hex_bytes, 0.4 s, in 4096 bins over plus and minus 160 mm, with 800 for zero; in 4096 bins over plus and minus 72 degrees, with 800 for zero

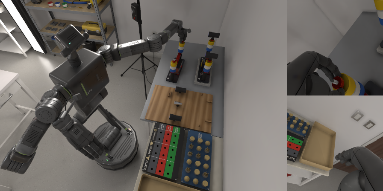R -252 677 277, 0 100 0, 84 0 -54, 96, tips 15 -12 123, 21 106 124, 4 106 125, -13 107 122, -28 104 102. L 293 898 1286, -1 100 0, -62 -1 -79, 20, tips 16 -29 124, 23 -65 125, 6 -63 125, -10 -41 65, -22 -39 59. Base. Camera 1126, -4 79 61, 100 5 0

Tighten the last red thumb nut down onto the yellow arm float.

80A7F57FB8008008000008008008008008008008008008008008008008008008007F87FA7FF801806BD8F857FC7CB7EF7F68427EA80081F7F78028007DE80A7F97DF800800800
